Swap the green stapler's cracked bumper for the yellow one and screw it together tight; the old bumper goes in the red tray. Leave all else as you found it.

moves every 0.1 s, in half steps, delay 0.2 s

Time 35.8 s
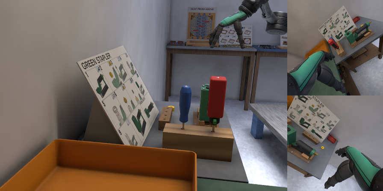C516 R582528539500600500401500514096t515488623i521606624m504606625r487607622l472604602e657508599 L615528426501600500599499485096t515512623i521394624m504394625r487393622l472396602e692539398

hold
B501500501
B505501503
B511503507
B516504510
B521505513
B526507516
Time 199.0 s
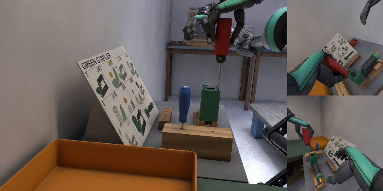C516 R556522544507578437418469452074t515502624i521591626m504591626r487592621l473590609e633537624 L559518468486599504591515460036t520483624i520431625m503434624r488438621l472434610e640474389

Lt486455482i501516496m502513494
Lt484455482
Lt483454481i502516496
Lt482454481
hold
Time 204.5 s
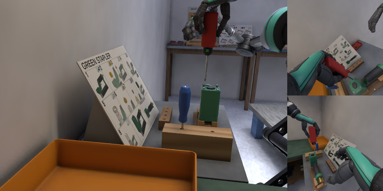C516 R556522544508578437418469452074t515502624i521591626m504591626r487592621l473590609e633537624 L551513478486599503594515468036t515481624i521430625m504431626r487439621l472434610e627472397

L497500508500510500500
hold
hold
hold
hold
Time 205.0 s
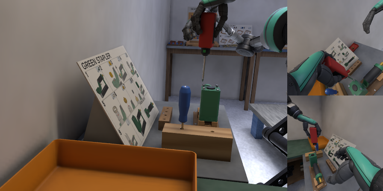C516 R556522544508578437418469452074t515502624i521591626m504591626r487592621l473590609e633537624 L549514480486599505591515460036t515481624i521430625m504431626r487439621l472434610e626474397

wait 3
L504500500
L508504499
L506508498
L504510498
L502510500
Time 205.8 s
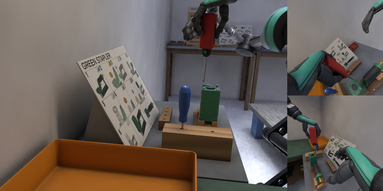C516 R556522544508578437418469452074t515502624i521591626m504591626r487592621l473590609e633537624 L550514480486599505591515460036t515481624i521430625m504431626r487439621l472434610e626474397

L502510500
L502512500
L500516500
hold
hold
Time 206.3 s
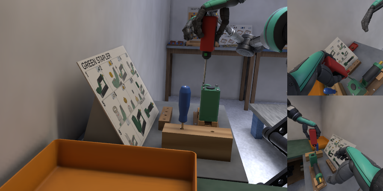C516 R556522544507578437418469452074t515502624i521591626m504591626r487592621l473590609e633537624 L551516480485599505590516460036t515481624i521430625m504431625r487440621l472434610e627474396

hold
hold
L500516498
hold
hold
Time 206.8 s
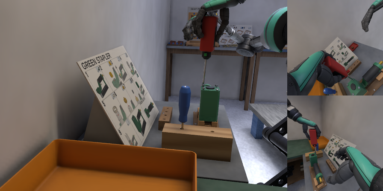C516 R556522544508577437418469452074t515502624i521591626m504591626r487592621l473590609e633537624 L551516480485599505590516460036t515481624i521430625m504431625r487440621l472434610e627474396

hold
hold
hold
hold
hold
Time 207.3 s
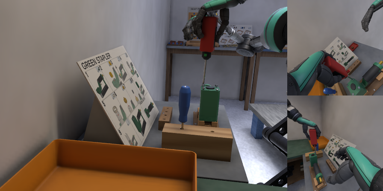C516 R556522544507578437418469452074t515502624i521591626m504591626r487592621l473590609e633537624 L551517480485599505590516460036t515481624i521430625m504431625r487440621l472434610e627474396

L500516500i499520493m501517494
hold
hold
hold
hold
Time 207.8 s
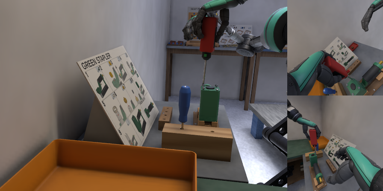C516 R556522544507578437418469452074t515502624i521591626m504591626r487592621l473590609e633537624 L551517480485599505590516460036t515481624i521430625m505431625r487439621l472434610e627474396

hold
L500514498
hold
hold
L500514500
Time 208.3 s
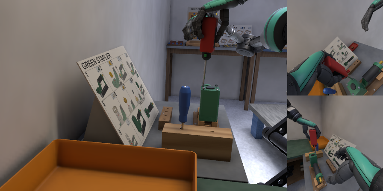C516 R556522544507578437418469452074t515502624i521591626m504591626r487592621l473590609e633537624 L551517480485599505590516460036t515481624i521430625m505431625r487439621l472434610e627474396

hold
hold
L500514498
hold
hold
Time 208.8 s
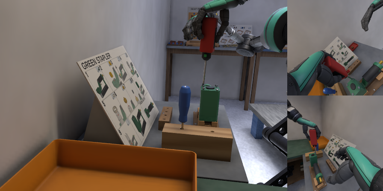C516 R556522544507578437418469452074t515502624i521591626m504591626r487592621l473590609e633537624 L551517480485599505590516460036t515481624i521430625m505431625r487439621l472434610e627474396

L500514500
hold
L500514500
hold
hold
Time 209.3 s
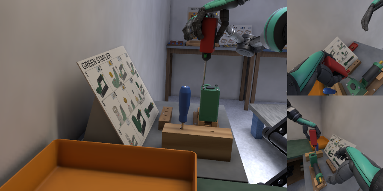C516 R556522544507578437418469452074t515502624i521591626m504591626r487592621l473590609e633537624 L551518480485599505590516460036t515481624i521430625m505431625r487439621l472434610e627474396

L500514500
Lt499456482m500515495r500493502
Lt490456482m500510497r500495501
Lt483457482r500501499
Lt482457482i502521494m501507499r500506498
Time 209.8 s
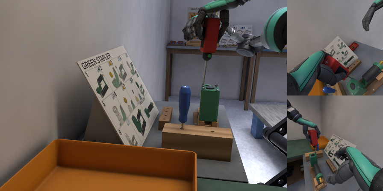C516 R556522543508578437418469452074t515502624i521591626m504591626r487592621l473590609e633537624 L551518480485599506591516462032t532480624i518430624m504438623r488436622l472434610e627474396

Lt480456482r500505499
hold
L498514500496506498500t479456482i503521494r500498501
Lr500495501
hold
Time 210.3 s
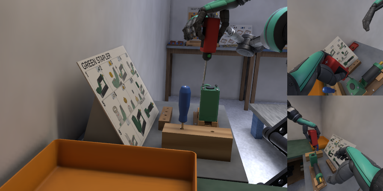C516 R556522544507578437418469452074t515502624i521591626m504591626r487592621l473590609e633537624 L551518480485599506591516463032t531480624i518430624m504437624r488441620l472434610e627474396

Lr500499500
Lr500504499
L500514500
hold
L500512500498504498500r500498501
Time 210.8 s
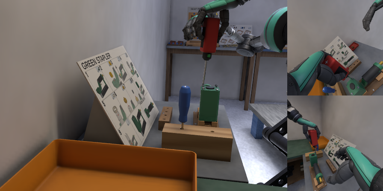C516 R556522544507578437418469452074t515502624i521591626m504591626r487592621l473590609e633537624 L551518480485599506592516463032t531480624i519430624m504437624r488439621l472434610e626474396

L498510500498494500500e494500504
L498506500498482500500e493490512
L500502502498476498500
L498498502498474498500
L498496502498474500500t485456481i501521494m501512496
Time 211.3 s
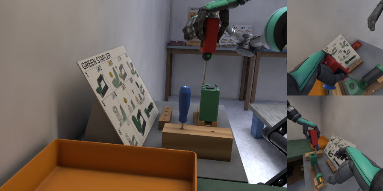C516 R556522544507578437418469452074t515502624i521591626m504591626r487592621l473590609e633537624 L551518480485599504595515474034t526481624i520429625m504435625r488438621l472434610e626473398

L498496500498474500500
L498494500500474500500e485494521
L500492502500474500500t490456481i499519494m501515494e467520512
L500492502498476500500r500503499e438562500
L500492500500482500500t493457482i499518495r500505498e421598493
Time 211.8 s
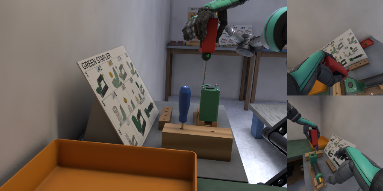C516 R556522544508577437418469452074t515502624i521591626m504591626r487592621l473590609e633537624 L550517480486599499599514499036t517481624i522429625m504431626r487436622l472434610e624467405

L500490496502490500500e445580494
L500490494500496500500e480536495
hold
Lt499458483m500518493
hold
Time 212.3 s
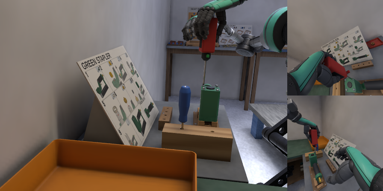C516 R555522544508578437418469452074t515502624i521591626m504591626r487592621l473590609e633537624 L550517480486599497598514515036t510481624i523430625m505430626r487436621l472434610e610484404

Lt500457483
L504492500498504500500
L504488500498516500500t501457483e513492489
L504486500498528500500e525486480
L504484498500532502500t501457483m499518493r501502499e531486476
L504482498500532502500i498518494r501500500e529492476
L502482500500534502500e523502476
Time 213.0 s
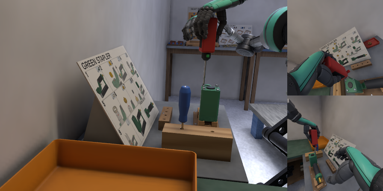C516 R555522544508577437418469452074t515502624i521591626m504591626r487592621l473590609e633537624 L550517480486599498599514506036t513481624i523430625m506430626r487438621l472434610e612483402

L502480500498532502500t503456482i498520493m500516494
L502480500498522502500
L502480498t498455482i500520494m500513495
L502482500
Lt494455482r500501500
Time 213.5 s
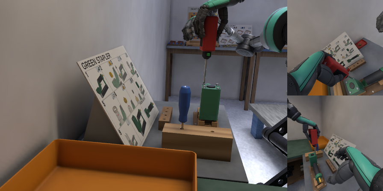C516 R555522544508577437418469452074t515502624i521591626m504591626r487592621l473590609e633537624 L550516480487599501598513483035t523482624i520430625m504434626r488439621l472434610e617483398

hold
Lt493455482
Lt492455482r500499500
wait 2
L504492500t491455482m502513495r500501500
L504496500
L504500500t490455482
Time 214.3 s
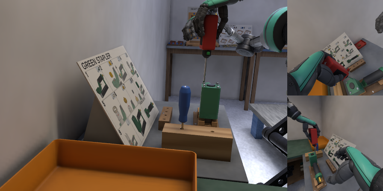C516 R555522544508578437418469452074t515502624i521591626m504591626r487592621l473590609e633537624 L550515480487599502597514482035t522482625i520430625m503434626r488438621l472434610e617483397

L502502500e508494495
L500502500t489455481r500499500e510488497
L502500500e510490497
L504494500t488455481e506496498
Lr500501500e504500496
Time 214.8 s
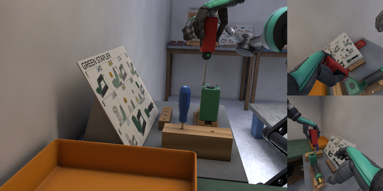C516 R555522544508578437418469452074t515502624i521591626m504591626r487592621l473590609e633537624 L550517480486599502597514482036t521482624i520430625m504434626r488438621l472434610e618482397

Lt493456482r500506498
hold
hold
Lt499457483i500518494m500517493
hold
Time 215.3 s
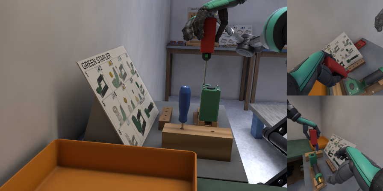C516 R555522544508578437418469452074t515502624i521591626m504591626r487592621l473590609e633537624 L550517480486599502597514481036t512481624i521430625m505431627r487435622l472434610e619481397

hold
Lt496456482i500519494m501516494r501503499
Lt492455482i500520494m501514495r501499500
L504488502
hold
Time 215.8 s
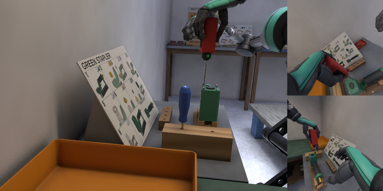C516 R555522544508578437418469452074t515502624i521591626m504591626r487592621l473590609e633537624 L550517480486599502597514483036t519482625i521429625m504433626r487439621l472434610e619481397

Lt490455482r500502499
hold
hold
L502484500500494502500
L502480500500482502500
L502480502498476502500
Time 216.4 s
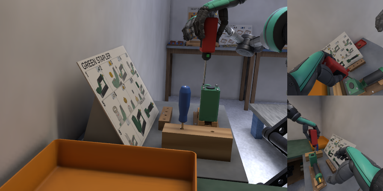C516 R555522544508578437418469452074t515502624i521591626m504591626r487592621l473590609e633537624 L550517480486599502598514484036t519482625i521429625m504433626r487438621l472434610e618481398

L504482502498476502500t492456482m501515494r501504499
L504486502500476500500i499518495
L502486500500476500500e485492523
L502498500498482498500t506458484i499515495m499520492r501508497e467528512
L500500500500490500500t512459485r501510497e472536500
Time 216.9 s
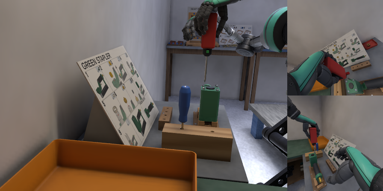C516 R556522544508578437418469452074t515502624i521591626m504591626r487592621l473590609e633537624 L550514480485599499599515508035t502480623i522432625m506429627r487434622l472434610e617475403

Lt515458485
Lt515458485i499513496r501509497
hold
Lt511456484
L502498500498502498500i498516495r501505499
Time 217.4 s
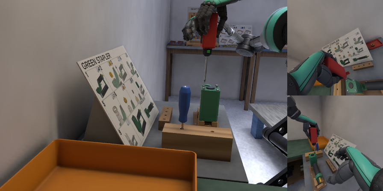C516 R556522543508578437418469452074t515502624i521591626m504591626r487592621l473590609e633537624 L550514480485599498598515514036t508481624i523432625m504430626r487436621l472434610e612480405

L502496496498508498500
L502494494500516500500t508456482e515500483
L501494490502524502500i499518494r500502499e526500470
L501492488502530500500e526508466
L499490486502534500500t506456483r501500500e524518464
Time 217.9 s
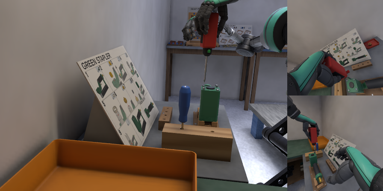C516 R556522544508577437418469452074t515502624i521591626m504591626r487592621l473590609e633537624 L550514480486599498599514508036t512481624i522430625m504431626r487438621l472434610e614480403

L499492486502536500500r501502500e526516466
L499494486502534500500e528508470
L499492488500530500500e521510477
L501498490500524500500r500499500e515512481
L500500494502518500500
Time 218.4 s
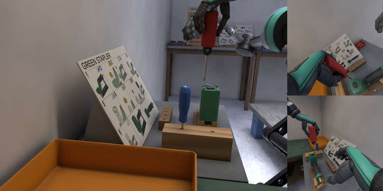C516 R556522543508578437418469452074t515502624i521591626m504591626r487592621l473590609e633537624 L550512476486599504596514475036t515481624i522430625m504431626r487438621l472434610e621483394

L500498494502514500500
L500498494500512500500t506457483r500502499
L502498496500512500500e510496495
L502498496500512500500
L500498494502512500500
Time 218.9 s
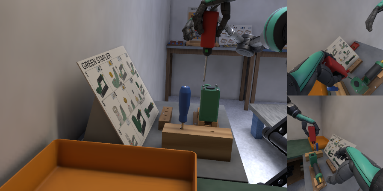C516 R556522544508578437418469452074t515502624i521591626m504591626r487592621l473590609e633537624 L550513474487599507590514460036t515481624i522430625m504431626r487438621l472434610e623486391

L500500494502510500500
L500498494500510500500
L502498494500512500500
L502498496500512500500
L500498496500512500500e506498498
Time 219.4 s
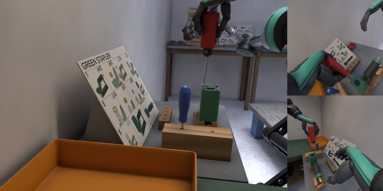C516 R556522543508578437418469452074t515502624i521591626m504591626r487592621l473590609e633537624 L550513473488599509586515450036t516481624i522430625m504431626r487439620l472434610e625487389

L500498494500512500500
L502498494500510500500e510496495
L502498496502510498500
L500498496502512500500
L500500494500512500500
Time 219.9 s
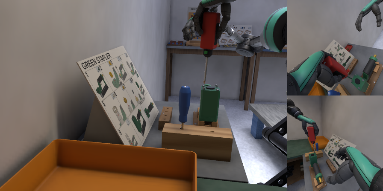C516 R556522544508577437418469452074t515502624i521591626m504591626r487592621l473590609e633537624 L550513472489599510580515442036t516481624i522430625m504431626r487439620l472434610e626487388

L502500494500512500500e504500498
L502498494500510500500
L500496496500510500500e506496498
L500498498t503456483i498520494r501500500
hold
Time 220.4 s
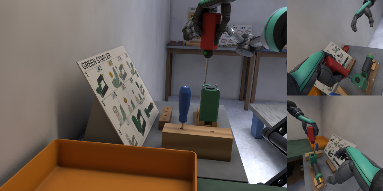C516 R556522544508578437418469452074t515502624i521591626m504591626r487592621l473590609e633537624 L550514470491599512573515433036t516481624i522430625m504431626r487439620l472434610e627488387

hold
hold
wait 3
L500500496
L497502492
L499504492
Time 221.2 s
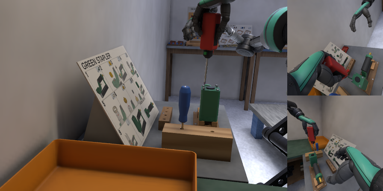C516 R556522544508578437418469452074t515502624i521591626m504591626r487592621l473590609e633537624 L550514470491599512572514432036t516481624i521430625m504431626r487439620l472434610e627488387

L500506494
L500510498
L500510500
L502510500
L502514500
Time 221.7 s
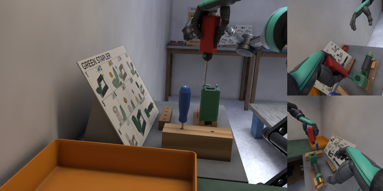C516 R556522543508578437418469452074t515502624i521591626m504591626r487592621l473590609e633537624 L549516469491599512572515432036t516481624i521429625m504431626r487439620l472434610e628489387

L500516500
hold
Lt502457483i500520494
hold
hold
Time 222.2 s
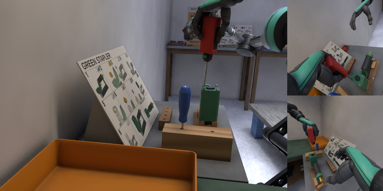C516 R556522544507578437418469452074t515502624i521591626m504591626r487592621l473590609e633537624 L549517469490599512572516432036t516481624i521429625m504431626r487439620l472434610e628489386

hold
hold
hold
hold
hold
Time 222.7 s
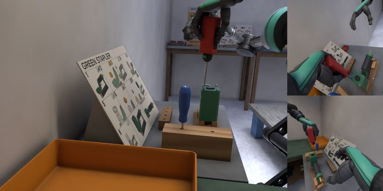C516 R556522544508577437418469452074t515502624i521591626m504591626r487592621l473590609e633537624 L549517469490599512572515432036t516481624i522430625m504431626r487439620l472434610e628489386

L500514498
hold
hold
hold
L498514500
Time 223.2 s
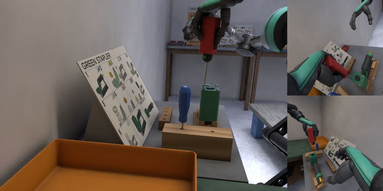C516 R556522544507578437418469452074t515502624i521591626m504591626r487592621l473590609e633537624 L549517469490599512572515432036t516481624i522430625m504431626r487439620l472434610e628489386

hold
hold
L500514498
hold
hold
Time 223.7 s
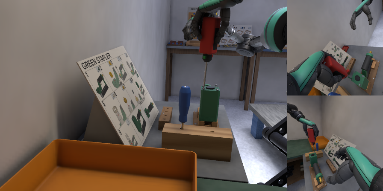C516 R556522544507578437418469452074t515502624i521591626m504591626r487592621l473590609e633537624 L549517469490599512572515432036t516481624i522430625m504431626r487439620l472434610e628489386

L500514500
hold
hold
hold
hold
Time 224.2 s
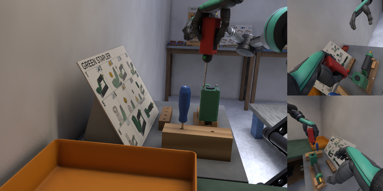C516 R556522544507578437418469452074t515502624i521591626m504591626r487592621l473590609e633537624 L549517469490599512572515432036t516481624i522430625m504431626r487439620l472434610e628489386

L500514500
hold
L500514498
hold
hold
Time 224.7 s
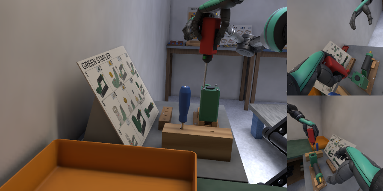C516 R556522544507578437418469452074t515502624i521591626m504591626r487592621l473590609e633537624 L549517469490599512572515432036t516481624i522430625m504431626r487439620l472434610e628489386

L500514500
hold
hold
hold
L500514500
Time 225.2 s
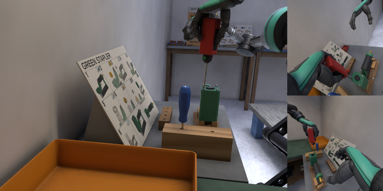C516 R556522544507578437418469452074t515502624i521591626m504591626r487592621l473590609e633537624 L549518469490599512572515432036t516481624i522430625m504431626r487439620l472434610e628489386

L500514500t499456483r500498502
L500514502t493456482i500521493m501513495r500501500
Lt487456482i501522493m501511496r500501500
Lt485456482r500498500
Lt484456482r500498501
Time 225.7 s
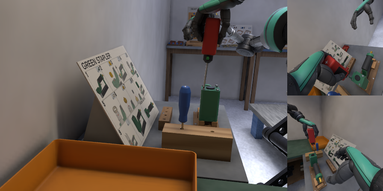C516 R556522543508578437418469452074t515502624i521591626m504591626r487592621l473590609e633537624 L549518468491599513573515433033t529481624i520429625m503437624r487438621l472434610e628489386

hold
Lt482456481r500502499
Lr500501500
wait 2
L500510502498494500500m502511496r500498500
L502508502498480500500
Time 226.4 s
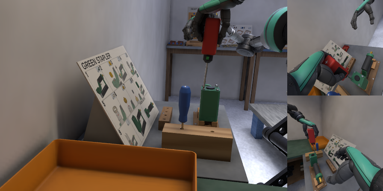C516 R556522544507578437418469452074t515502624i521591626m504591626r487592621l473590609e633537624 L549518469491599513574515434034t527481624i520429625m503436624r487439621l472434610e628489386

L502506502498474500500
L500504502498474500500t485456482r500503499
L500502502498474500500i501521494r500505499
L500498502498474500500e497484510
L500498502500474500500t491457482m501516495r500501500
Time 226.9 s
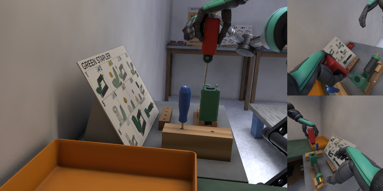C516 R556522544508577437418469452074t515502624i521591626m504591626r487592621l473590609e633537624 L550518469489599510585515450036t520481624i521429625m504433625r487437621l472434610e630485387

L500496502500472500500t492457482i499519494r500499500
L500494502498472500500
L500492502498472500500t496458483i498518495r501503499
L502492502500472500500t499458483m499519493r501507498
L502490502500472500500t502459484i498517495
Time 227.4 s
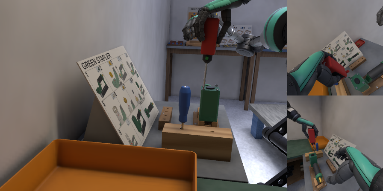C516 R556522544508578437418469452074t515502624i521591626m504591626r487592621l473590609e633537624 L549517469486599506596515476036t509480624i524430625m506429627r487435622l472434610e629479391

L502490502498472500500t506459484
L502490504498474500500t509459485m499521492r501505498e488480525
L502492504498484500500t513459485
L500494500500494498500
Lt514458484r501506498
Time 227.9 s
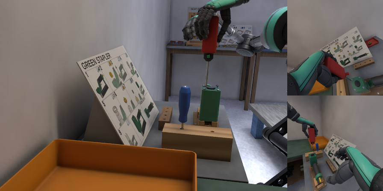C516 R556522544508578437418469452074t515502624i521591626m504591626r487592621l473590609e633537624 L550516470484599502599515503035t502479623i523432624m506428627r487435622l472434610e627473396

L502496500
Lt513458484i497516495
Lt512457483i497517495r500502499
Lr500501500
Li499519494r500499500
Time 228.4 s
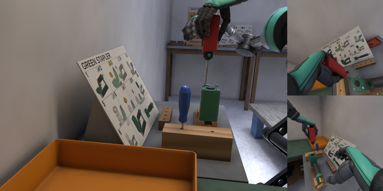C516 R556522543508578437418469452074t515502624i521591626m504591626r487592621l473590609e633537624 L550515470485599502599515506036t510480624i523430625m506429626r487438621l472434610e627472397

hold
Lt507457483i499520494r500497501
Lr500499501
hold
L500500498
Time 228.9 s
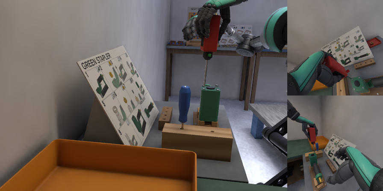C516 R556522544508578437418469452074t515502624i521591626m504591626r487592621l473590609e633537624 L550515470485599502599515506036t514481624i523429625m505430626r487439621l472434610e627472397

Lr500496501
hold
hold
L504494504500506500500r500501499
L508492505500514500500m499518493r501505498
